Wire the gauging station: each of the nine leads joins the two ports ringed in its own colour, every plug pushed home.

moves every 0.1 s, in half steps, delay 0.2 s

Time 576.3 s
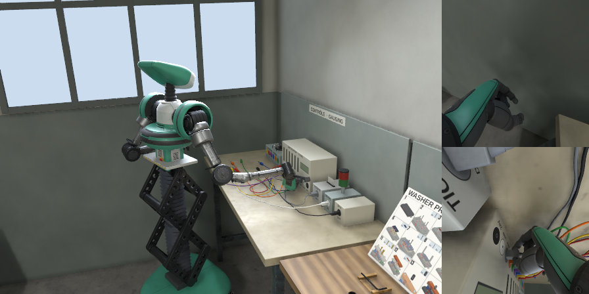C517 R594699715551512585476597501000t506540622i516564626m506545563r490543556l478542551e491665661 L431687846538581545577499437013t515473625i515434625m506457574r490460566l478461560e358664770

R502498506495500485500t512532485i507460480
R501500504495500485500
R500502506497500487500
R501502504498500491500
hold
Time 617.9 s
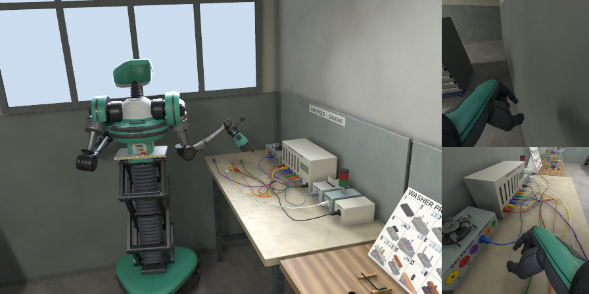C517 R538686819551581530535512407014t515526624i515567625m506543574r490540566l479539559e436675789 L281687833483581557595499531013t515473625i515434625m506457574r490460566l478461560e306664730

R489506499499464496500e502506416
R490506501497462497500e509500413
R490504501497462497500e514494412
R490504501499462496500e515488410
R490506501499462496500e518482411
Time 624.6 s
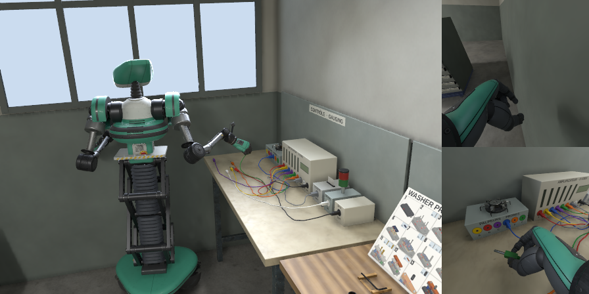C517 R536689818532581549584499446003t516534624i516558625m506545562r490543556l478542551e454661736 L281687833483581557595499531013t515473625i515434625m506457574r490460566l478461560e306664731

R530488464500536500500t501513496i502488496
R530490464500538500500t501511496i502489496e501522541
R528490465500538500500
R529492467500538500500t501512496i502488495
R531494468500538500500t501511497i502489496
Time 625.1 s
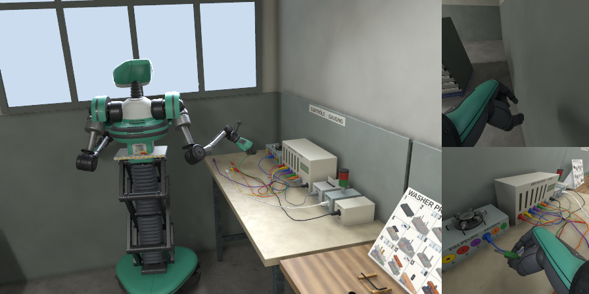C517 R544687808546581536562499421002t516534624i516558625m506545562r490543556l478542551e455666745 L281687833483581557595499531013t515473625i515434625m506457574r490460566l478461560e306664730

R535500470499538498500
R537508473499536498500
R544520478500534500500
R551532482500530500500e535496541
R549542492498518501500t501513496i501488496
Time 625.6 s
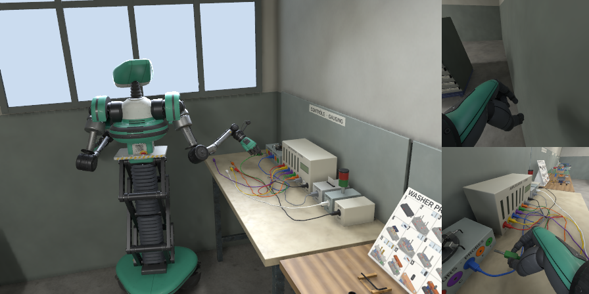C517 R553687799556581519533499406003t516533624i516557625m506545562r490543556l478542551e460668756 L281687833483581557595499531013t515473625i515434625m506457574r490460566l478461560e306664730

R543542500t502515495i502486495
R530536504500500500500t502518494i503483493
R518524503t502520493i503481492
R507512502t502522492i504478491
Rt502515495i503485494
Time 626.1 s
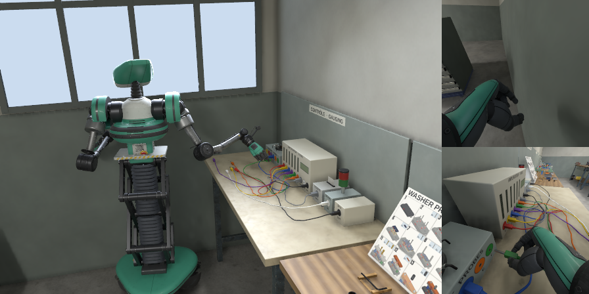C517 R564697798557581512522499403002t516534624i516557625m506545562r490543556l478542551e465666762 L281687833483581557595499531013t515473625i515434625m506457574r490460566l478461560e306664730

Rt501510497i502489496
hold
R500500500
R503498500t501511497
R504498499500502500500
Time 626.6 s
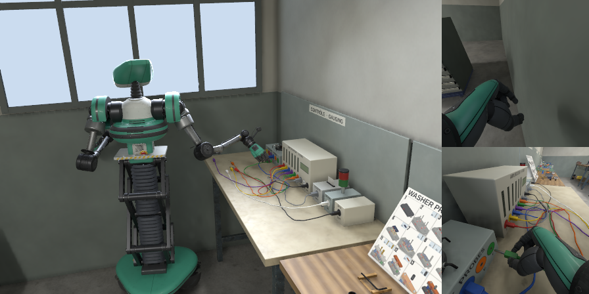C517 R564698798557581513523499403002t516534624i516558625m506545562r490543556l478542551e466666763 L281687833483581557595499531013t515473625i515434625m506457574r490460566l478461560e306664730

R508498501
R511500501
R513498502
R510498502
R510500502
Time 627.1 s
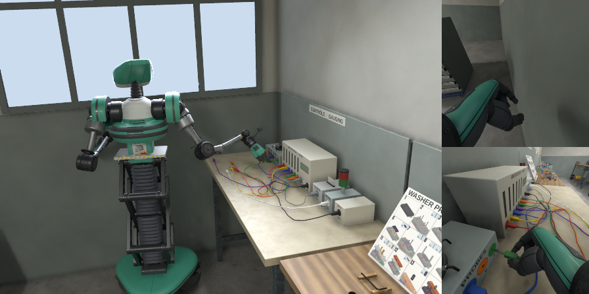C517 R566698798557581512522499402003t516533624i516557625m506545562r490543556l478542551e467666764 L281687833483581557595499531013t515473625i515434625m506457574r490460566l478461560e306664730

R510500502
R507498502
hold
hold
hold
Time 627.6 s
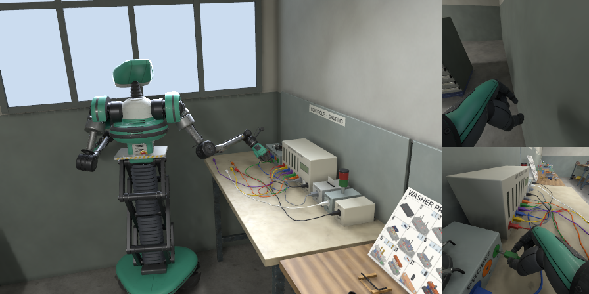C517 R568698799557581512522499402003t516533624i516557625m506545562r490543556l478542551e468665765 L281687833483581557595499531013t515473625i515434625m506457574r490460566l478461560e306664730

R506500500
R510500502
R514498504
R514498504
Rt502513496i502488496
Rt502515495i502486495
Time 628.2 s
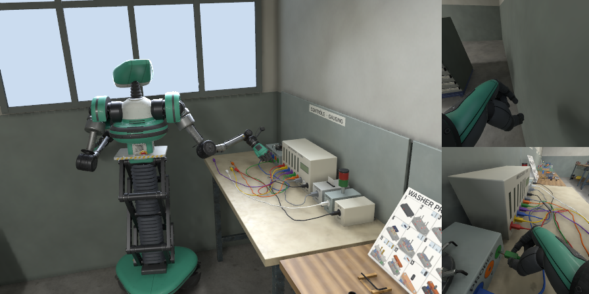C517 R570698799557581512522499402003t515533624i516557625m506545562r490543556l478542551e470664767 L281687833483581557595499531013t515473625i515434625m506457574r490460566l478461560e306664730

R503500500t503518494i503483494
Rt503520493i504481492
Rt504526489i505474488m500500501
R505500503503504500500t506539478i507461475r500500501
R509500508506508500500t506544474i507458470
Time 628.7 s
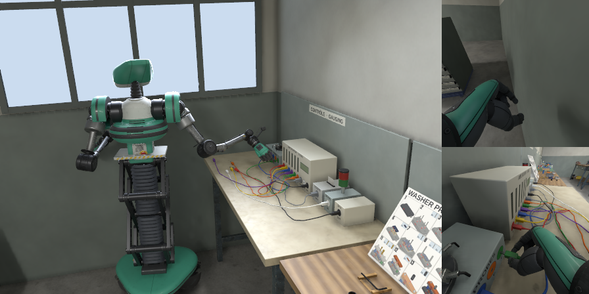C517 R571698799557581512522499402002t516534624i519558626m506545562r490543556l478542551e470664767 L281687833483581557595499531013t515473625i515434625m506457574r490460566l478461560e306664730

R513500509508512503500t507544473i509457469
R516498510510514502500r500500499
Rt509541475i511455469
R511500504t509538477i511452468
R510500502502500499500
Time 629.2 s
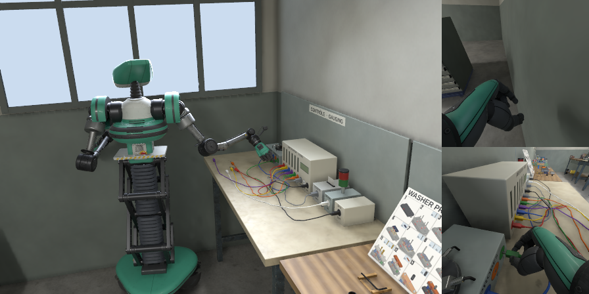C517 R572698800557582512513505401000t513540622i515561625m506545563r490543556l478542551e472663772 L281688833483581557595498531013t515473625i515434625m506457574r490460566l478461560e306664730

hold
R511500504
R514500507503504500500
R516500510506506500500
R515500508t510537478i512451467
R510500505503502500500
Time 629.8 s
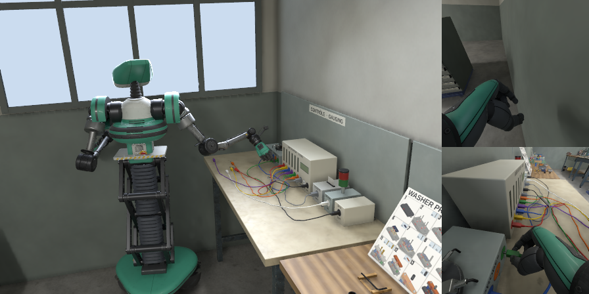C517 R573698801557581512511506401000t513540622i515562626m506545563r490543556l478542551e473663773 L281688833483581557595498531013t515473625i515434625m506457574r490460566l478461560e306664730

hold
hold
R511498506
R515498508502500499500t509535479i512450466
hold
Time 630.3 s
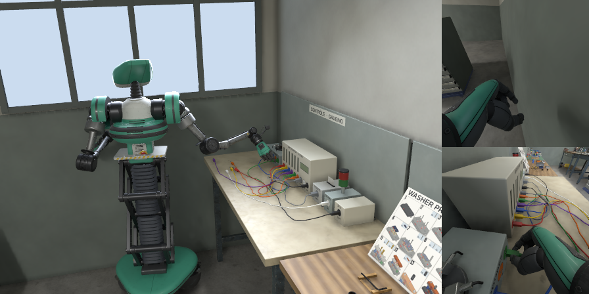C517 R574698801557582512508509401000t514541622i515562626m506545563r490543556l478542551e474662775 L281687833483581557595498531013t515473625i515434625m506457574r490460566l478461560e306664731

hold
R510500505
Rt510533480i513448465
hold
Rt508526487i509458478
R508500503t503509496i503484495
R506500500t500499500i500501500
R504500499i500502500e503496492
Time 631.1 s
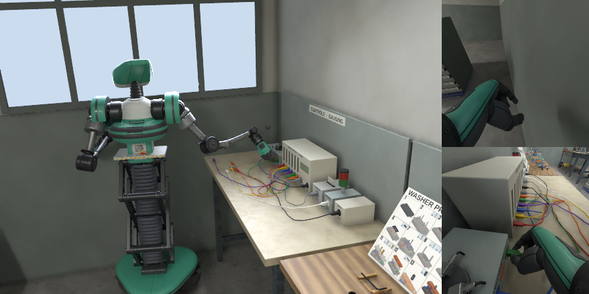C517 R575698802557582512508509401000t513541622i515563626m506545563r490543556l478542551e475662775 L281688833483581557595498531013t515473625i515434625m506457574r490460566l478461560e306664730

R503502495t501499500i500502500e502498490
R499502493t501498500i500501500
R495500491t501493500i500504499m500500502r500499501l500499501
R488490492t501490501i500502499m500501504r500497503l500500503
R479482494t502489502i500499500m500500505r500498506l500499503
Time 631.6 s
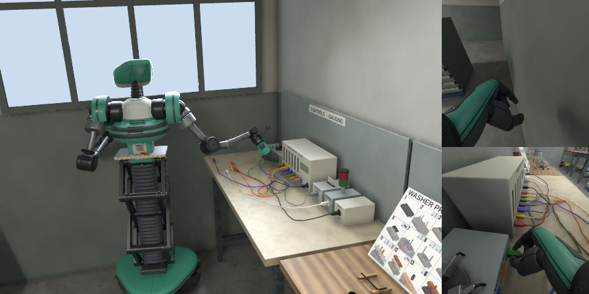C517 R575698801557581512508509401005t514536622i515567626m506545564r490542556l478542551e474662774 L281687833483581557595499531013t515473625i515434625m506457574r490460566l478461560e306664730

R466472495t501494502i500498500m500500506r500499504l501498506
R452466494m500500504r500500503
R439462494m500498504r500500502l500500503
R431460494t500501500m500499504r500500502l500500502e468516469
R434464494r500500502
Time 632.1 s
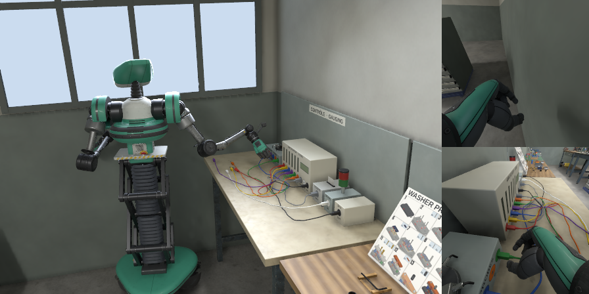C517 R565691799557581512508509401014t515527624i515567625m507544571r490540562l478539558e468666769 L281687833483581557595499531013t515473625i515434625m506457574r490460566l478461560e306664731

R444470496r500500502
R455478497r500500502
R465482499r500500502
R480490501
hold
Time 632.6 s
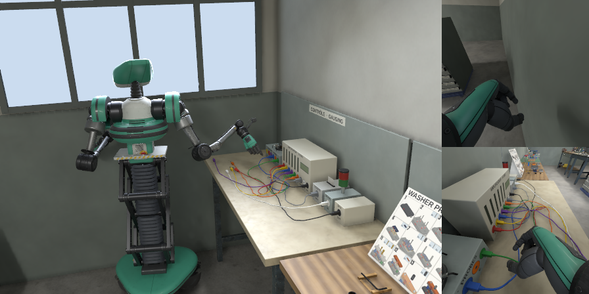C517 R551683798557581512508509401013t515527624i515567625m507544574r490540565l478539559e462669763 L281687833483581557595499531013t515473625i515434625m506457574r490460566l478461560e306664730

R500500500
hold
hold
R501496504500492500500
R503486519501474502500e507492475
R503472537503450500500e509484452
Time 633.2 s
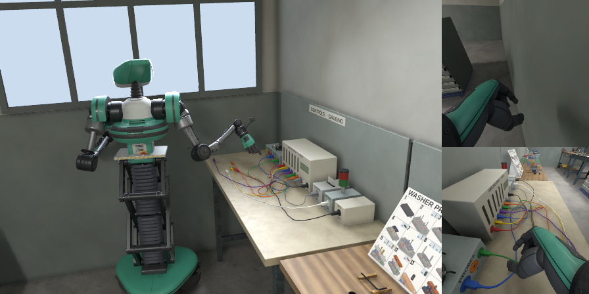C517 R550683798557581513510509401013t515527624i515567625m507544574r490540566l478539559e461669763 L281687833483581557595499531013t515473625i515434625m506457574r490460566l478461560e306664730

R494456561500426497500e509478434
R474444580499406496500e507468423
R445438595496392493500e508460414
R416436599496390490500e506454415
R397444592496400490500e505454427
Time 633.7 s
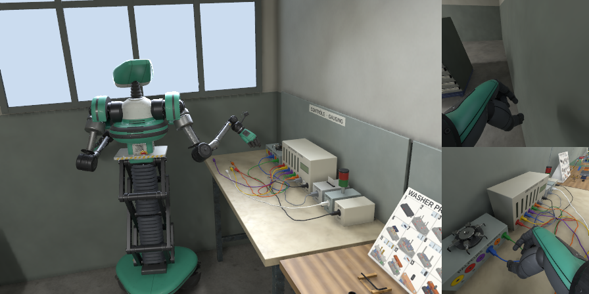C517 R545672816538581545570507429013t515527624i515567625m507544574r490540566l478539559e464662747 L281687833483581557595499531013t515473625i515434625m506457574r490460566l478461560e306664730

R400456574496418493500e504458444
R423472548498442494500e501468462
R457486524500470497500e499482477
R485496507502488499500e498494491
hold
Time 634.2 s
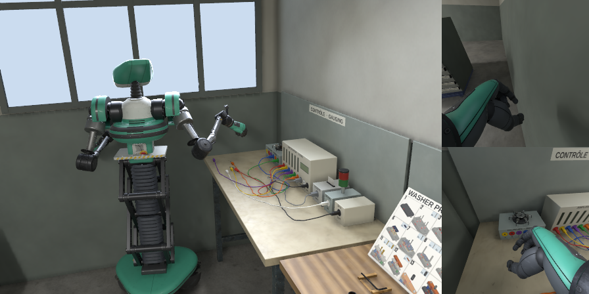C517 R524662833511581557598500482013t515527624i515567625m507544574r490540566l478539559e465654735 L281687833483581557595499531013t515473625i515434625m506457574r490460566l478461560e306664730

hold
hold
R495510491t500499500
R490524482500496500500
R484542472500486500500
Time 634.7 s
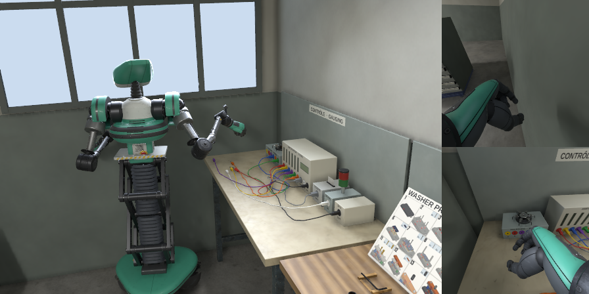C517 R523663832509581558599500484013t515527624i515567625m507544574r490540566l478539559e464653733 L281687833483581557595499531013t515473625i515434625m506457574r490460566l478461560e306664730

R480554465500474500500
R477560459499468498500e448460437
R476564457499466498500e459448437
R476566457498466501500
R477568461498466501500e479454460
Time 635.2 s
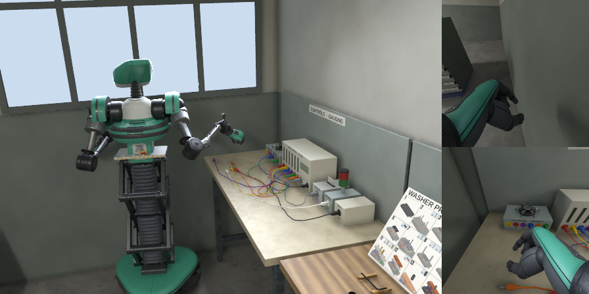C517 R517677823497582558600499506014t515526624i515567625m507544574r490540566l478539559e452646720 L281687833483581557595499531013t515473625i515434625m506457574r490460566l478461560e306664730

R478568469500466500500e485466473
R479570476502470499500e491482487
R484566485500482500500e487506500
R487558498500492500500e487522509
R491544508
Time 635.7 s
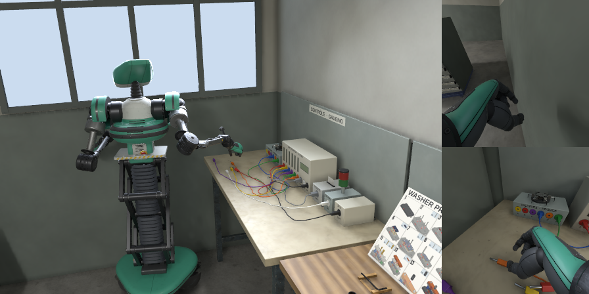C517 R511695816482582555595500532014t515526624i515567625m507544574r490540566l478539559e447640714 L281687833483581557595499531013t515473625i515434625m506457574r490460566l478461560e306664730

R494530508
R497514505
hold
hold
hold
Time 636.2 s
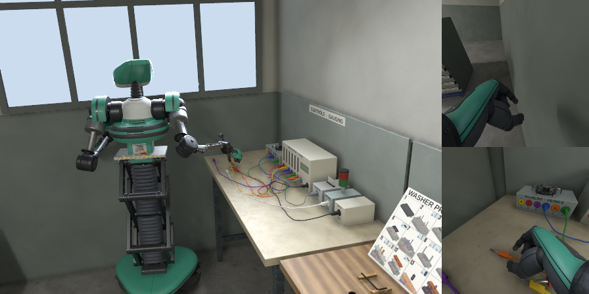C517 R510702817481582554594500533014t515526624i515567625m507544574r490540566l478539559e446644716 L281687833483581557595499531013t515473625i515434625m506457574r490460566l478461560e306664730

hold
R500506513500504500500
R501514526500508500500
R499524533500508500500
R498528531499508498500
R496524522
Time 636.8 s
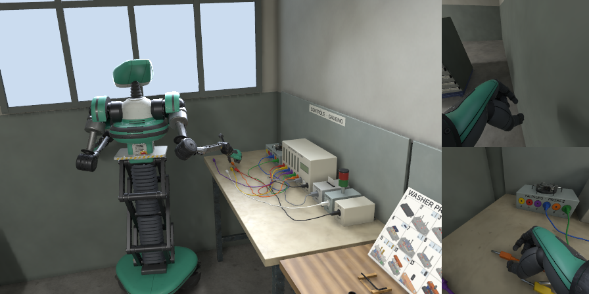C517 R510705821484582555596500529014t515526624i515567625m507544574r490540566l478539559e444650720 L281687833483581557595499531013t515473625i515434625m506457574r490460566l478461560e306664730

R495518512500504500500
R498510504
hold
hold
hold
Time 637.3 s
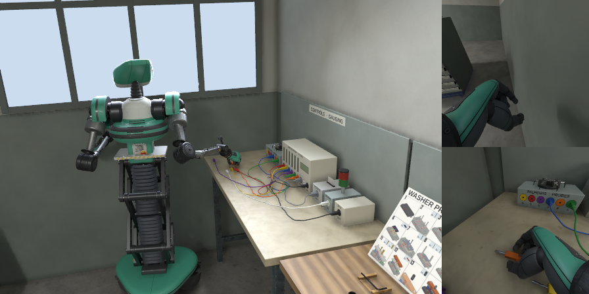C517 R509709824486582555597499526014t515526624i515567625m507544574r490540566l478539559e441655725 L281687833483581557595499531013t515473625i515434625m506457574r490460566l478461560e306664730

Rt500505500i500496500
hold
Rt500505500i500495500
Rt500504500i500495500
Rt500504500i500495500
Rt500504500i501495500
Rt500501500i500498500
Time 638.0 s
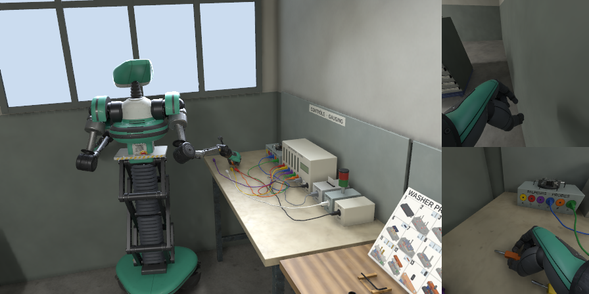C517 R509709824486582555597499526004t515533624i515561626m507544574r490540566l478539559e441655725 L281687833483581557595499531013t515473625i515434625m506457574r490460566l478461560e306664730

Rt501510496i502490496m500500499r500500499l501500499
Rt502519493i503481492m500500497r500500497l501500497
Rt503525490i505476489
Rm500500497r500500497
Rm500500497r500500497l500500498
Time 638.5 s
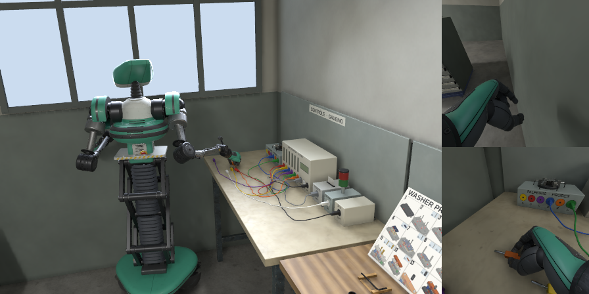C517 R509709824486582555597499526001t515535624i516558625m507544572r490540564l479539557e441655725 L281687833483581557595499531013t515473625i515434625m506457574r490460566l478461560e306664730

Rm500500497r500500497l500500498
Rm500500497r500500497l500501498
hold
R500490500m500500497r500501497l500501498
R500474500
R500454500500504500500m500500497l500501498
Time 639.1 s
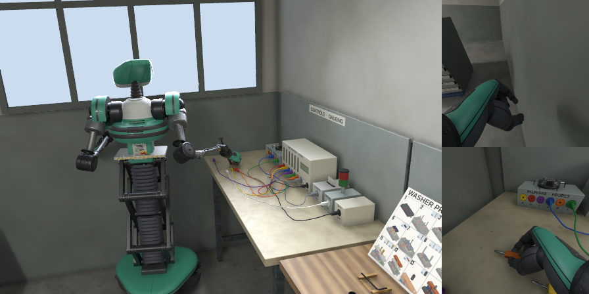C517 R509709824486582555597499526001t515535624i516558625m507544567r490540559l479540554e441655724 L281687833483581557595499531013t515473625i515434625m506457574r490460566l478461560e306664730

R502436499500514500500m500500497r499501499
R506436495500524500500e474512507
R516452491500532500500e484510509
R526470488500538500500m500501499r500501499e495508510
R532478485500540500500e496516517
